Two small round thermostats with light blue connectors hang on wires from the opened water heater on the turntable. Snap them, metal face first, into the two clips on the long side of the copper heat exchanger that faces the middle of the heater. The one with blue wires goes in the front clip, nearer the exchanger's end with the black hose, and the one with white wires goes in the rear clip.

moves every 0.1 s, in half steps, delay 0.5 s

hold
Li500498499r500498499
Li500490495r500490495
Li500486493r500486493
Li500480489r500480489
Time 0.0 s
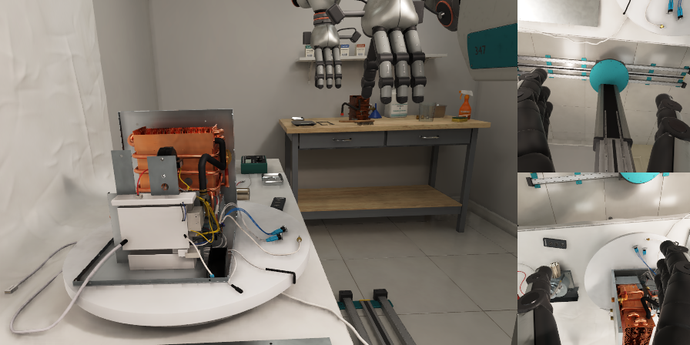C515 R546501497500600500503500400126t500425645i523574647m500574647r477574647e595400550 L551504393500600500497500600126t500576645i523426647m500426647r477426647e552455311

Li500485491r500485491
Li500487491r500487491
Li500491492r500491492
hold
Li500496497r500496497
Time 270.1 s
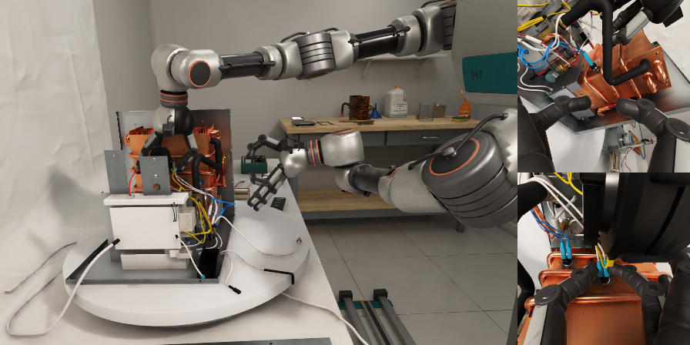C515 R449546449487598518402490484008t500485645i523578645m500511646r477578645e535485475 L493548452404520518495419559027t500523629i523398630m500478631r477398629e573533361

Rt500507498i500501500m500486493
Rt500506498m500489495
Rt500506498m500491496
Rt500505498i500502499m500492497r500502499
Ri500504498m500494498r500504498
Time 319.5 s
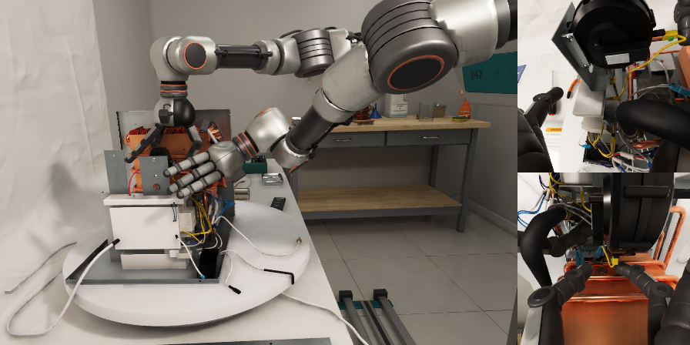C515 R452543446495600504400495494026t500477645i523601630m500521647r477603629e534484477 L458553423415549480496533594099t500559645i523397629m500442647r477398630e550489370

L493500499497502508500
L497494499496502511500
L500492500497502512500
L500490500497500512500
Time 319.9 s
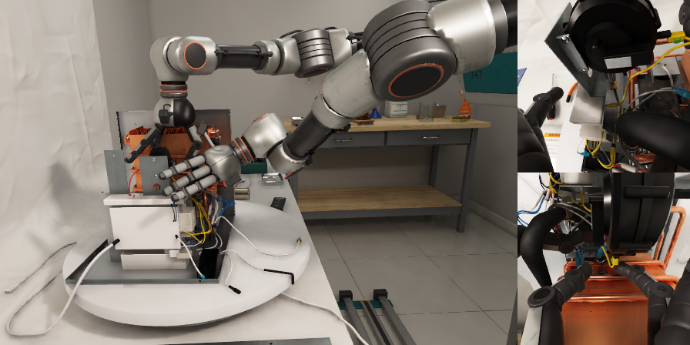C515 R452543446495600504400495494026t500477645i523601630m500521647r477603629e534484477 L456554423414546479495533594099t500559645i523397629m500442647r477398630e551491372

L500490500497500512500
L501492502499502512500
hold
L499500498499500503500
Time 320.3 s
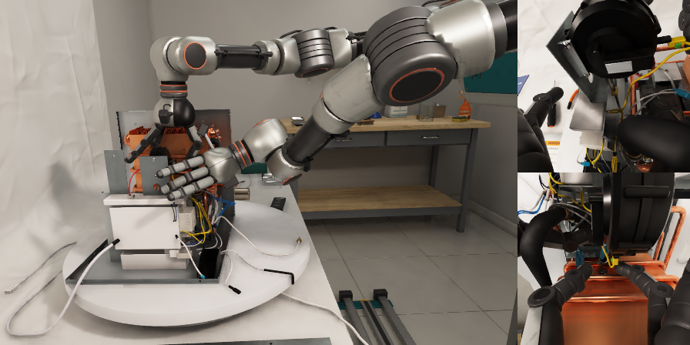C515 R452543446495600504400495494026t500477645i523601630m500521647r477603629e534484477 L454553423410539480494534594100t500559645i523397629m500442647r477398630e552493373

hold
hold
hold
hold
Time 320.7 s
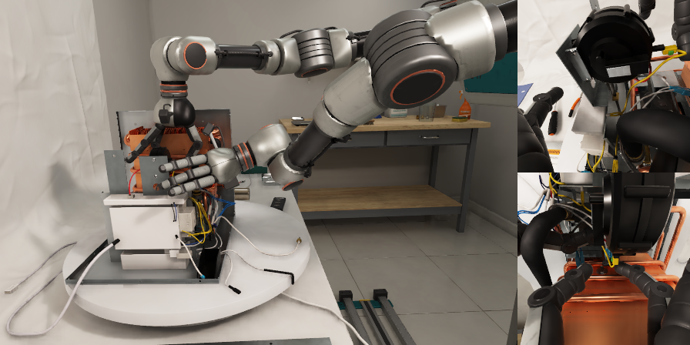C515 R452543446495600504400495494026t500477645i523601630m500521647r477603629e534484477 L454551423407532480492535593100t500559645i523397629m500442647r477398630e552494373

L502500499
L502498499
hold
hold
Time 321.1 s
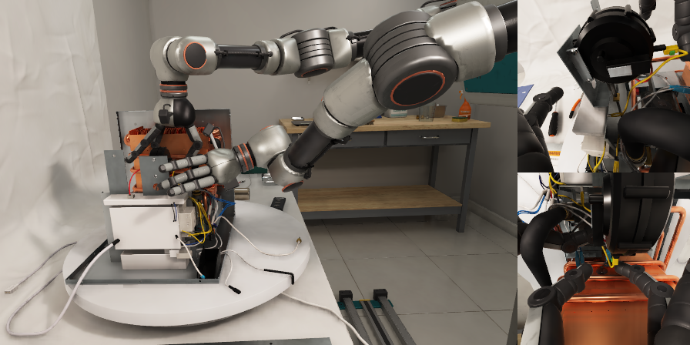C515 R452543446495600504400495494026t500477645i523601630m500521647r477603629e534484477 L454551423407531480491535593100t500559645i523397629m500442647r477398630e552494373

hold
hold
L501498502498500501500
L504496503499502503500
L505494502498502505500
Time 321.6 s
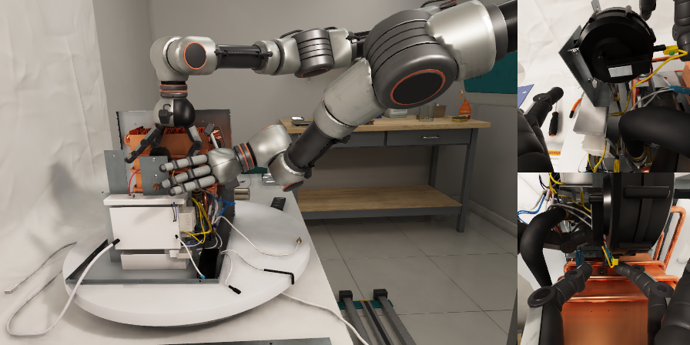C515 R452543446495600504400495494026t500477645i523601630m500521647r477603629e534484477 L455551423407531480491535593100t500559645i523397629m500442647r477398630e552494373

L504494500499500507500e502510495
L504496503499500507500e504514498
L504496503498502505500e502512495
L506496504498502505500e503512492
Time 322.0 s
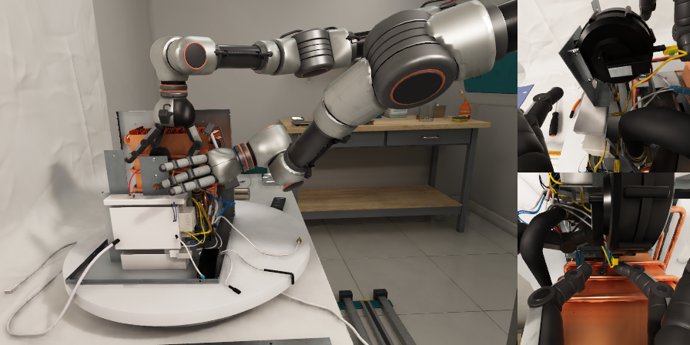C515 R452543446495600504400495494026t500477645i523601630m500521647r477603629e534484477 L455551423407530480491536593100t500559645i523397629m500442647r477398630e552494373

L505496502500500504500e503512496
L502498499500500504500
hold
L500500500
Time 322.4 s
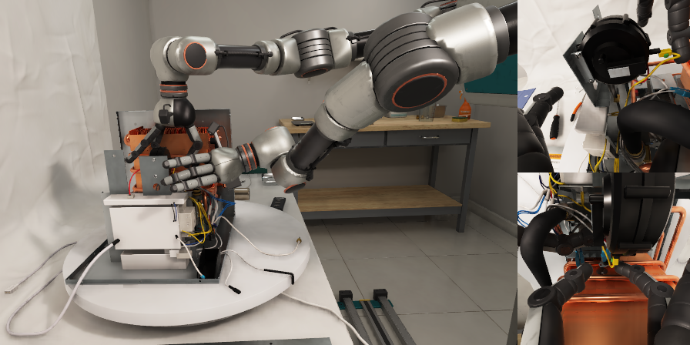C515 R452543446495600504400495494026t500477645i523601630m500521647r477603629e534484477 L456550423406526480490536593100t500559645i523397629m500442647r477398630e552495372

hold
hold
hold
hold
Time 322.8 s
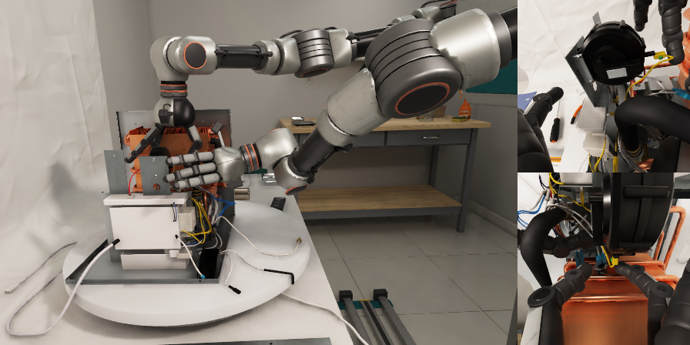C515 R452543446495600504400495495026t500477645i523601630m500521647r477603629e534484477 L456549424405523481490537593100t500559645i523397629m500442647r477398630e553497371

R500508500
R501514502499498498500
R501518502
R499516503501498497500
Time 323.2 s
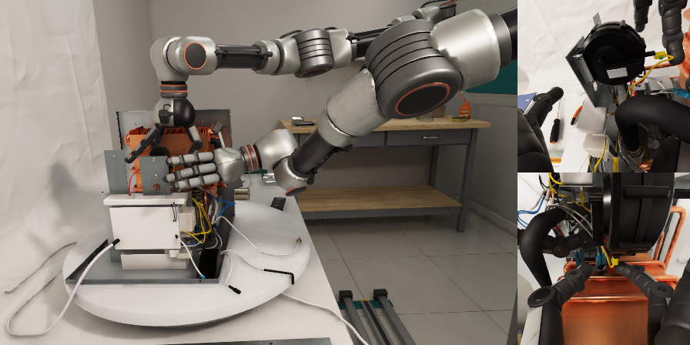C515 R452543446495600504400495494026t500477645i523601630m500521647r477603629e534484477 L456549424404522481490537593100t500559645i523397629m500442647r477398630e553497371

R498516501501498497500
R500516500499498498500
R501516502499498498500
R499514503
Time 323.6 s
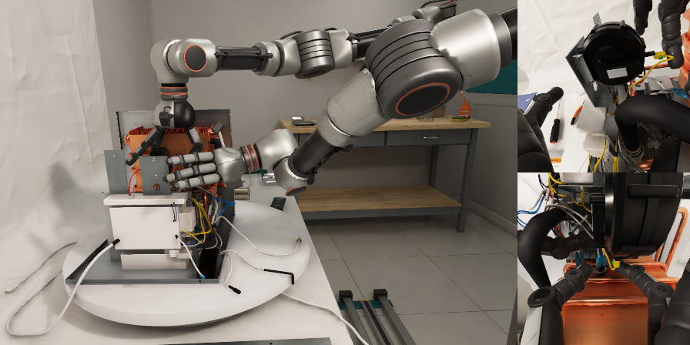C515 R452545446495600504400496494026t500477645i523601630m500521647r477603629e535484476 L456549424404522481490537593100t500559645i523397629m500442647r477398630e553497371

R500512500501498497500
R500510500
hold
R500502500
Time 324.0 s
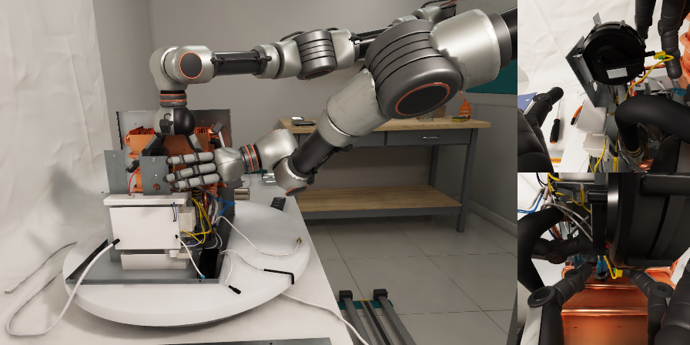C515 R452549446497600503400498492026t500477645i523601630m500521647r477603629e535485472 L456549424404522481490537593100t500559645i523397629m500442647r477398630e553497371

hold
hold
hold
hold
